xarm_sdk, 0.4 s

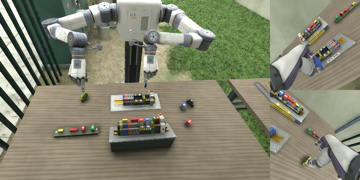R 567 -330 137, 0 0 -100, 100 -6 0, 40, tips 15 9 125, 15 85 125, 6 44 74, -10 40 66, -21 39 59. L 524 -1 126, 0 0 -100, -99 11 0, 22, tips 15 -20 124, 15 -70 125, 7 -44 64, -10 -41 57, -22 -40 52. Base. Camera 1140 -158 693, -68 11 -72, 11 99 5
right.set_servo_cartesian([566.9, -330.4, 136.7, -179.9, -0.2, 86.7])
right.set_gripper_position(358)
right.move_thumb(15.1, 8.9, 124.5)
right.move_index(15.2, 85.0, 125.2)
right.move_middle(6.1, 43.6, 73.8)
right.move_ring(-9.9, 40.2, 66.0)
right.move_little(-21.0, 39.5, 59.2)
left.set_servo_cartesian([524.0, -1.5, 126.0, 179.8, 0.2, -96.1])
left.set_gripper_position(192)
left.move_thumb(15.3, -20.5, 124.2)
left.move_index(14.7, -70.3, 125.1)
left.move_middle(6.6, -44.0, 64.1)
left.move_ring(-10.0, -40.5, 57.4)
left.move_little(-21.6, -40.5, 52.1)
base.move(0.0, 0.0, 0.0)

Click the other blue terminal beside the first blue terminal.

right.set_servo_cartesian([559.9, -388.1, 151.8, -180.0, -0.4, 85.3])
right.set_gripper_position(361)
right.move_thumb(15.5, 8.6, 124.8)
right.move_index(15.2, 85.2, 125.9)
right.move_middle(6.1, 44.1, 73.0)
right.move_ring(-9.9, 40.1, 65.8)
right.move_little(-20.9, 39.6, 58.9)
left.set_servo_cartesian([543.7, -116.6, 145.5, 180.2, 0.2, -91.8])
left.set_gripper_position(60)
left.move_thumb(16.2, -33.6, 121.9)
left.move_index(16.8, -57.6, 122.2)
left.move_middle(6.6, -44.4, 63.4)
left.move_ring(-10.0, -41.0, 57.0)
left.move_little(-21.5, -41.3, 51.3)
base.move(0.0, -0.1, 0.0)
